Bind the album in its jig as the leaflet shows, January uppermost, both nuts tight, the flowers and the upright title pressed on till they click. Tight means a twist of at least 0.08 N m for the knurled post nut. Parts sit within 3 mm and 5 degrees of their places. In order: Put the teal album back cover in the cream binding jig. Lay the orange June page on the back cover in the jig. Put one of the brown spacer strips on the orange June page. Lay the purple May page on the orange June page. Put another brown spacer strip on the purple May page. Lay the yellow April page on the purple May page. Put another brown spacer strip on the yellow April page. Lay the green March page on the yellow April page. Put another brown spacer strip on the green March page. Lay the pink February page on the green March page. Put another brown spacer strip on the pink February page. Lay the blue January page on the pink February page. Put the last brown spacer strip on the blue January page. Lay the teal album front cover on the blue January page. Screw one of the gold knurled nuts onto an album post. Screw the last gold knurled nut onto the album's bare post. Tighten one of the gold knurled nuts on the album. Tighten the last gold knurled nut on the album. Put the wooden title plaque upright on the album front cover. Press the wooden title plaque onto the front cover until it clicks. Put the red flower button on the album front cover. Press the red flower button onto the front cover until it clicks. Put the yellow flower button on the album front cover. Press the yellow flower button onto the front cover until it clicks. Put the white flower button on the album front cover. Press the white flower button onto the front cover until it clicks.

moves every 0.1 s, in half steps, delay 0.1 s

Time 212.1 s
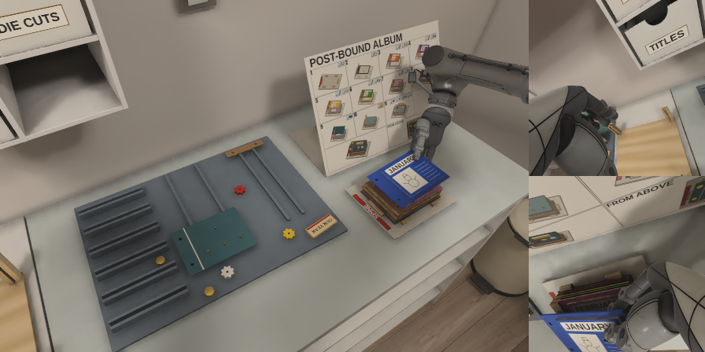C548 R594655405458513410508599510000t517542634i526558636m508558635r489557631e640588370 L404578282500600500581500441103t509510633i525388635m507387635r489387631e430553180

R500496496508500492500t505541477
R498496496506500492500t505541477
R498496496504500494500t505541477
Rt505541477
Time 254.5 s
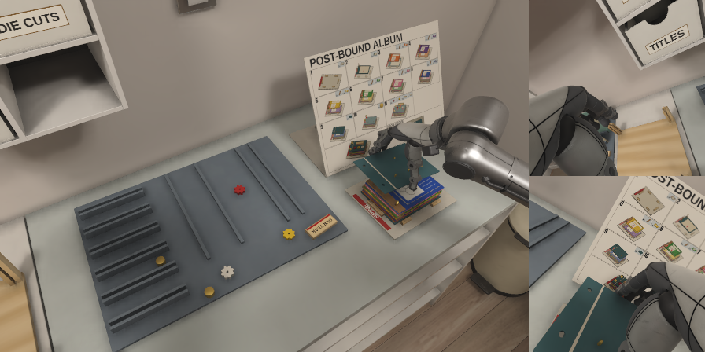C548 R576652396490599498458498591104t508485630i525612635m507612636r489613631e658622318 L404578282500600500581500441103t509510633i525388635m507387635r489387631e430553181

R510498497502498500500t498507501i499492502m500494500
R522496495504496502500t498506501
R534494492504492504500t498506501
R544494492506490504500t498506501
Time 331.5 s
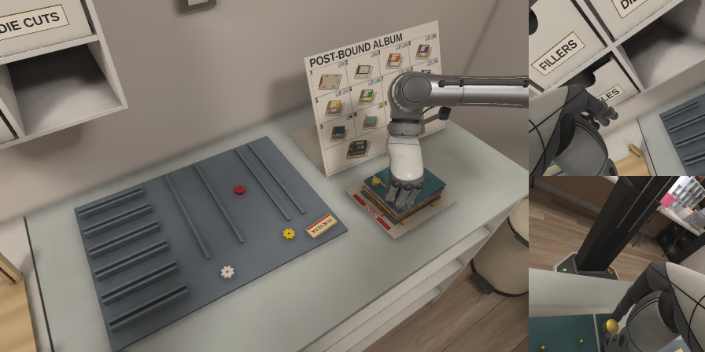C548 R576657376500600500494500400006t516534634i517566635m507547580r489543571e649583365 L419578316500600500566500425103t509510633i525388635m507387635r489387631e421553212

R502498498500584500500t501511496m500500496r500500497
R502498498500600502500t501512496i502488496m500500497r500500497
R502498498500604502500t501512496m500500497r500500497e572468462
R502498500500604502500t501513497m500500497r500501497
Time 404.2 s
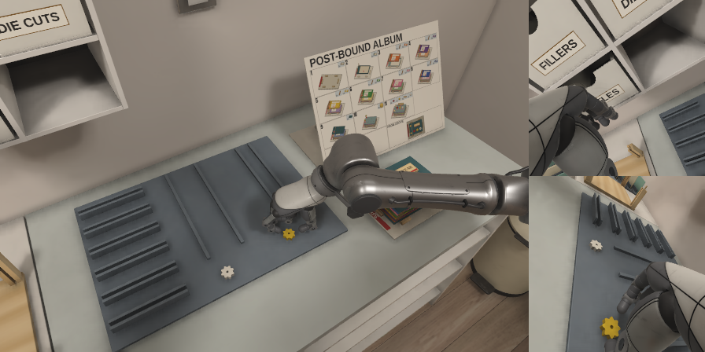C548 R517669362500600500400500498022t515524622i517577624m507547580r489544571e627621347 L419578316500600500566500425103t509510633i525388635m507387635r489387631e421553212

R502510500
R502506498
R502504498
hold
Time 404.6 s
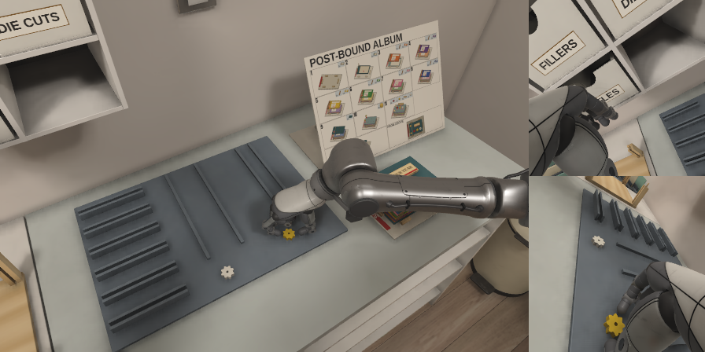C548 R517672362500600500400500498022t515524622i517577624m507547580r489544571e627622346 L418578316500600500566500425103t509510633i525388635m507387635r489387631e421553212

hold
R502500498498500500500t500502500i500498500
Rt501506500i501495500
hold
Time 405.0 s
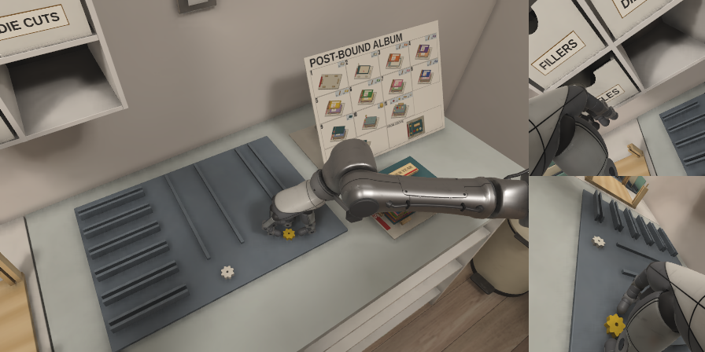C548 R516672362500600500400500498021t515525623i517576623m507547580r489544571e627622346 L418578316500600500566500425103t509510633i525388635m507387635r489387631e421553212

R502500500t501505499i501495500
Rt501505500i500496501
Rt501505500i500496500
Rt501504500i500495500
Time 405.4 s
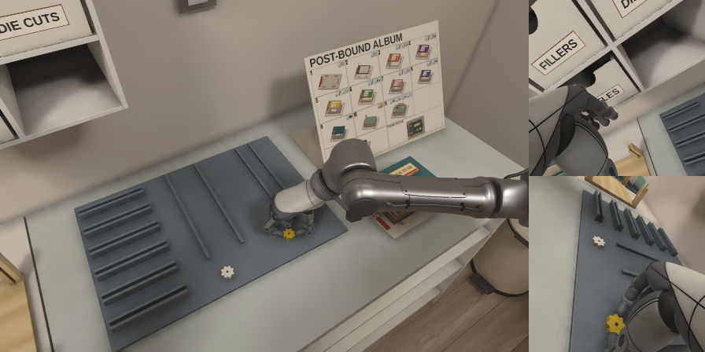C548 R516672362500600499400500498011t517532622i518571624m507547580r489544571e627622346 L418578316500600500566500425103t509510633i525388635m507387635r489387631e421553212

Rt500501499i500498499m500500499
Rt500502499i501497499m500500497r500500497
R502500500t500503499i500496499m500500496
R502496498r500500497
R502492498i500497499m500500497r500501497
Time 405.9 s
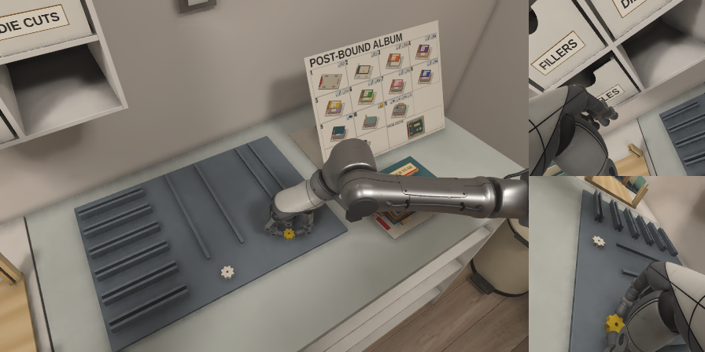C548 R516672362500600499400500498010t517532622i518569623m507547577r489544569e627622346 L418578316500600500566500425103t509510633i525388635m507387635r489387631e421553212

R502488500
R500480500
R500474500
R502468498
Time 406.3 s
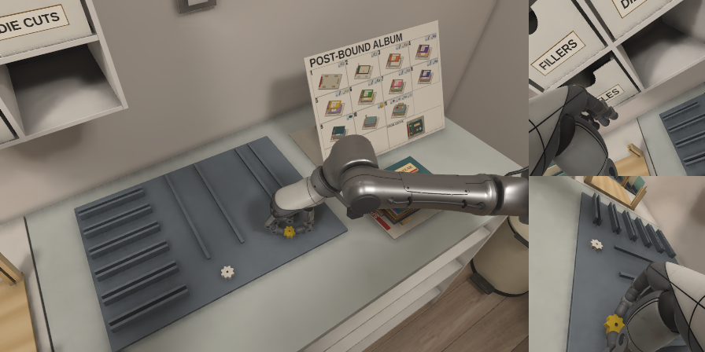C548 R516669362500600500400500498010t517532622i518569623m507547575r489545566e627621347 L419578316500600500566500425103t509510633i525388635m507387635r489387631e421553212

R502466498
R502472500
R502480500
hold
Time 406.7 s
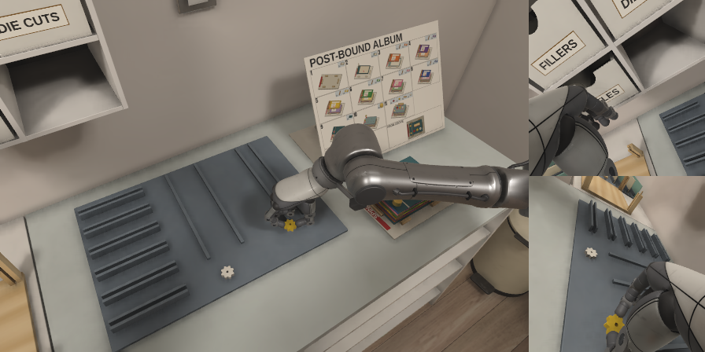C548 R517663363500600500400500498010t517532622i518569623m507547575r489545566e628619349 L419578316500600500566500425103t509510633i525388635m507387635r489387631e421553212

R500496498
hold
hold
R514494503500504500500
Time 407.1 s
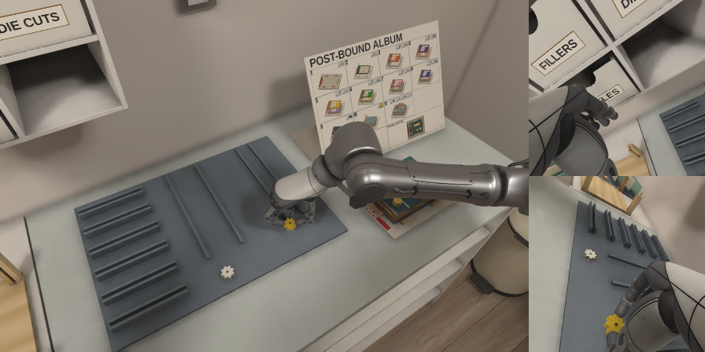C548 R516662362500600500400500498010t517532622i518569623m507547575r489545566e628619349 L418578316500600500566500425103t509510633i525388635m507387635r489387631e421553212

R529488510502508500500
R549478517502512500500
R565470524500516500500
R582464530500520500500
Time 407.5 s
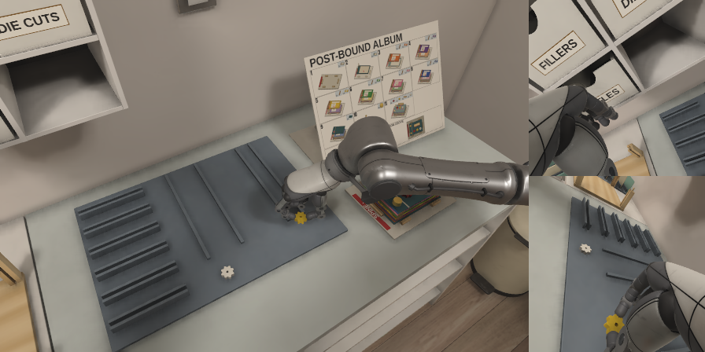C548 R524659365500600500400500505010t517532622i518569623m507547575r489545566e633617349 L418578316500600500566500424103t509510633i525388635m507387635r489387631e421553212

R592460535500522500500
R598458537502524498500e579468484
R598458539502526498500
R598462537500526498500
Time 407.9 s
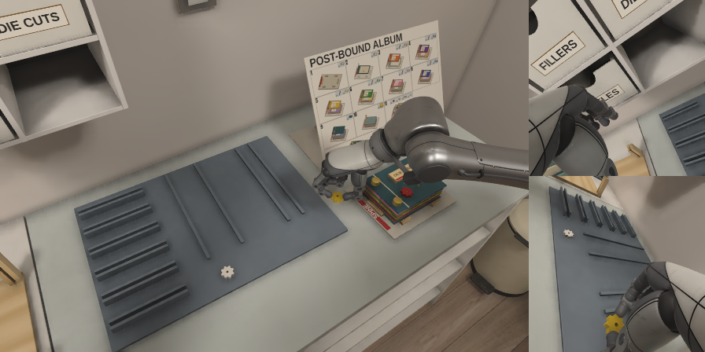C548 R544650373500600501403500522010t517532622i518569623m507547575r489545566e651611346 L419578316500600500566500424103t509510633i525388635m507387635r489387631e421553212

R598470537500524498500
R600484537500524498500
R600500533500524498500
R600514531498524498500
